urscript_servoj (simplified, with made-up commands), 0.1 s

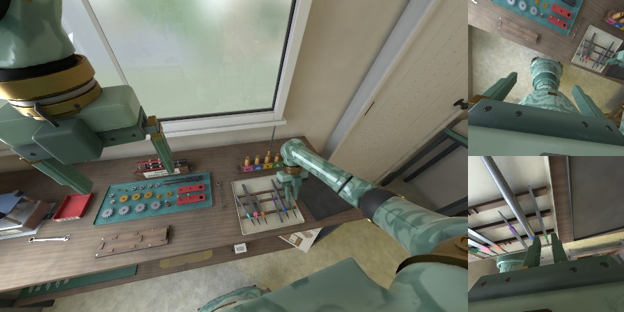R joints 34 40 -34 81 114 -144 83, 388 -354 754, -45 4 -89, -11 -99 2, 21. L joints 145 29 -105 120 158 -95 111, 339 86 1156, 1 -1 -100, 0 -100 1, 110. Torso joints 313. Base. Camera 152 -25 1349, 65 -21 -73, -30 -95 0
right: servoj([0.5989, 0.6992, -0.5878, 1.4054, 1.9935, -2.5105, 1.4536])
right: rq_move(205)
left: servoj([2.5252, 0.5060, -1.8294, 2.0886, 2.7654, -1.6648, 1.9327])
left: rq_move(0)
set_torso([0.313])
set_base([0.000, 0.000, 0.0000])

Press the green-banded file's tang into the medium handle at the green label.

right: servoj([0.6387, 0.7115, -0.6577, 1.3540, 2.0624, -2.5157, 1.4625])
left: servoj([2.5258, 0.5062, -1.8290, 2.0883, 2.7668, -1.6652, 1.9327])
set_base([0.000, 0.000, -0.0001])
